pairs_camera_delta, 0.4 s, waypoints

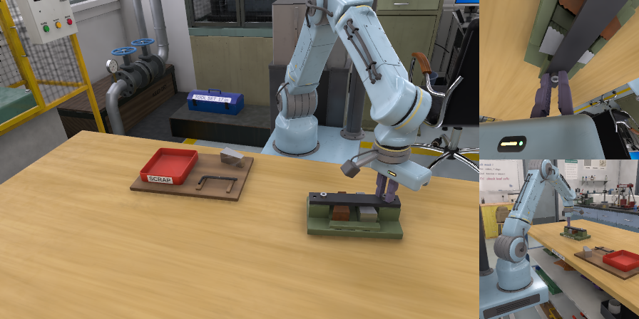R 296 67 736, 6 84 54, -55 -42 72, 12. Camera 549, -7 -84 -53

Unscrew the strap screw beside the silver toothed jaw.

position x=+4 y=-3 z=+2 rotation rx=+2.4 ry=+39.1 rz=+24.2 grip=+15
